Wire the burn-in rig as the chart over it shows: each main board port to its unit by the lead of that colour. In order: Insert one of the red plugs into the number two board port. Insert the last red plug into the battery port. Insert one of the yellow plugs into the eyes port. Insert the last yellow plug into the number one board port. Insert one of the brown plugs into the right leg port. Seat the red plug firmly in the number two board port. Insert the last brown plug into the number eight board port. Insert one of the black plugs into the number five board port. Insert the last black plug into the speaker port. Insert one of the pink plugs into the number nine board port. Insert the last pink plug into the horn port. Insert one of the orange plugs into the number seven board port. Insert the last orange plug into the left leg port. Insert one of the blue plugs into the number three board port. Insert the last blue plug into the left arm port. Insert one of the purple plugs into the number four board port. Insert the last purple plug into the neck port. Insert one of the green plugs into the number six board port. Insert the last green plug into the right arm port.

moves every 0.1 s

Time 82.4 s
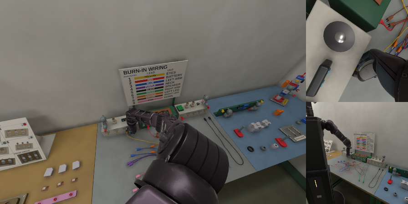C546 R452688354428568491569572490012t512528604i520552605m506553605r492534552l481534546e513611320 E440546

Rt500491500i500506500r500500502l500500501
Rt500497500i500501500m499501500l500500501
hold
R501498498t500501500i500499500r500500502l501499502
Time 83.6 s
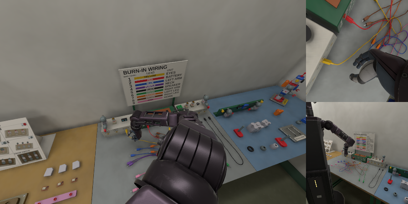C546 R462675338428569492569572491023t513521604i520557605m505557605r492534556l482533550e537605320 E440546

hold
R500498496
hold
hold
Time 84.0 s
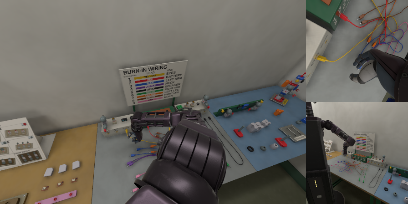C546 R464672334428568491569572490023t513521604i520557605m505557605r492534556l482533550e539604320 E440546

R508499502500498491500e495493509
R517498505500496483500e489484518
R524497509501495477500e485480522
R527498510502494475500e483478522
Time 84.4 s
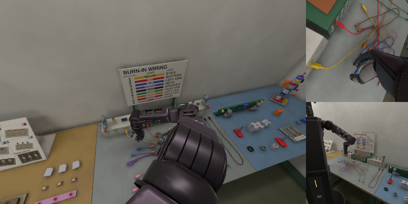C546 R469672335438578489579561493023t513521604i520557605m505557605r492534556l482533550e536600325 E440546

R529499510503493475500e479471526
R532499511504492475500e476465527
R535499512506492475500e474463525
R543498514508490475500e476466520
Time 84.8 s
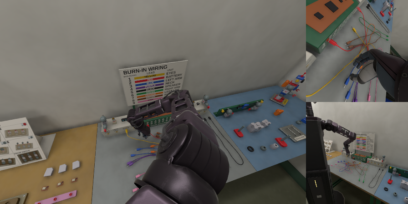C546 R483672339472595489596529505023t513521604i520557605m505557605r492534556l482533550e527587335 E440546

R553499517510487474500e480471515
R563499519512484476500e490475510
R567500520513483481500e505483505
R569504519511483490500e524487500
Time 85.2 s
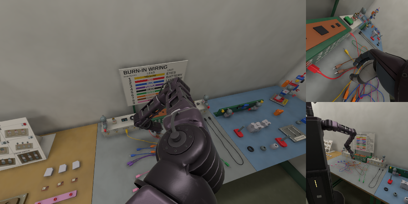C546 R507672348503600502597496525023t513521604i520557605m505557605r492534556l482533550e524577340 E440546

R568509518508485499500
R560515516504488505500
R546522512501491508500
R527520507500495506500
